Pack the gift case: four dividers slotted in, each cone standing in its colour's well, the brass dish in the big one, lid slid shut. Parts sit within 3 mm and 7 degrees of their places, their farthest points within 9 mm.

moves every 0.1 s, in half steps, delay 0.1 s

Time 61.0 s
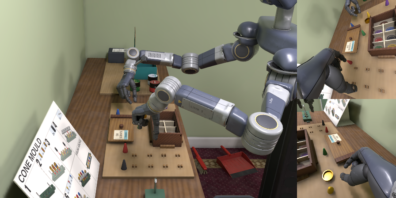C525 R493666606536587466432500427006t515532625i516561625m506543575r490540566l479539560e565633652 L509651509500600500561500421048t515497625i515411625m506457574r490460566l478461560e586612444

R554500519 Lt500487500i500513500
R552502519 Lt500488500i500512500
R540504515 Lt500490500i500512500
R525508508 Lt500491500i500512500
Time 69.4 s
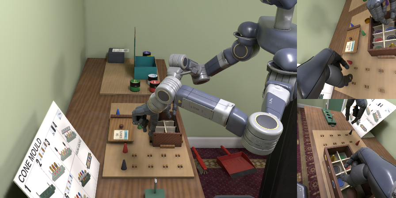C525 R535661567517597483434498425007t515531625i515563625m506543574r490541565l479539559e580648655 L509651509500600500561500421007t515469624i516438625m506456574r490460566l479461560e586612444

R502506598521498522500e557496546
R501506600521498522500e562494543
R501508600521496522500e569498538
R502508598520496524500e574500531
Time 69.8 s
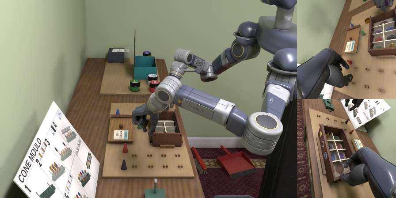C525 R535663589500600498436498423007t515531625i515563625m506543574r490541565l479539559e593648665 L509651509500600500561500421007t515469624i516438625m506456574r490460566l479461560e586612444

R500508597520498524500e577500525
R501508591519498521500
R502508584517498519500
R502508569514498514500
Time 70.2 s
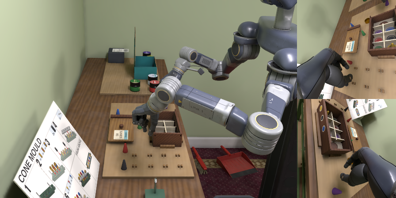C525 R534665611483598512438499422007t515531625i515563625m506543574r490541565l479539559e611648670 L509651509500600500561500421007t515469624i516438625m506456574r490460566l479461560e586612444

R502510551510498512500
R501512533509498508500
R501514516
R501512504502500502500
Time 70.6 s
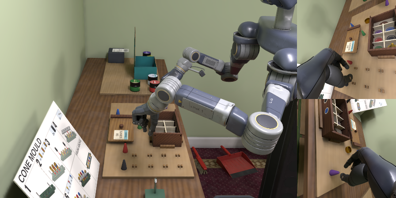C525 R534667623473594520439500421007t515531625i515563625m506543574r490541565l479539559e622649670 L509651509500600500561500421007t515469624i516438625m506456574r490460566l479461560e586612444

hold
R502500500
hold
hold
R502510500
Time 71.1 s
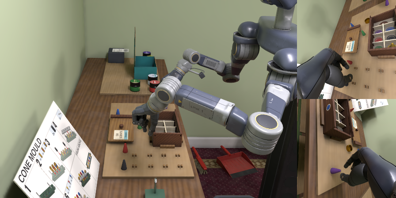C525 R534669624473594521439500421007t515531625i515563625m506543574r490541565l479539559e623650669 L509651509500600500561500421007t515469624i516438625m506456574r490460566l479461560e586612444

R502520500
R502522500
R502518500
R502512500
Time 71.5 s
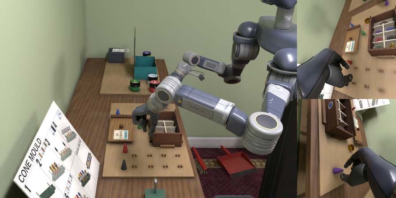C525 R534672624473594521439500421007t515531625i515563625m506543574r490541565l479539559e625652668 L509651509500600500561500421007t515469624i516438625m506456574r490460566l479461560e586612444

R502508500
hold
hold
hold
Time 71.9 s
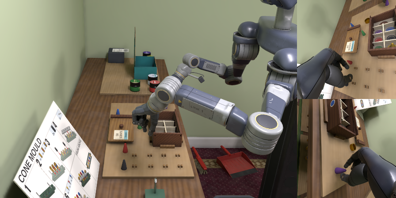C525 R534674624473594521439500421007t515531625i515563625m506543574r490541565l479539559e626652667 L509651509500600500561500421007t515469624i516438625m506456574r490460566l479461560e586612444

Rt500506500i500495500
hold
Rt500506500i501495500
Rt500506500i501495500
Rt500503499i500498499
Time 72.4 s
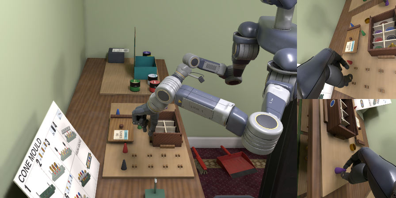C525 R534674624473594521439500421000t515536625i516558626m506543574r490541565l479539559e626652667 L509651509500600500561500421007t515469624i516438625m506456574r490460566l479461560e586612444

Rt501506498i501494498m500500498r500500499l500500499
R500496500t501506497m500500497r500500497l500500497
R500490500t501507498i501493498m500500497
R502480500m500500497r499500497
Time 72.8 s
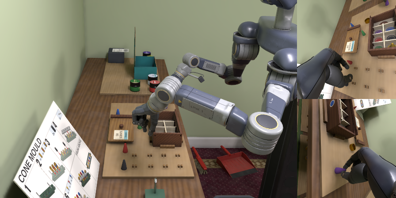C525 R533674624473594521439500421000t515538624i516558626m506544572r491541564l479539558e626652667 L509651509500600500561500421007t515469624i516438625m506456574r490460566l479461560e586612444

R502472498i501493498m500500497r499500497l500501498
R502474498m500500497l500501498
R502486500
Rm500500497r500501498l500501498
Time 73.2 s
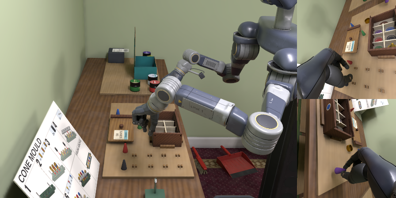C525 R533669624473594521439500421000t515537625i516557626m507544569r490541561l478540555e623651669 L509651509500600500561500421007t515469624i516438625m506456574r490460566l479461560e586612444

hold
hold
R502486490
R499474480500498500500
R495472467e455484513
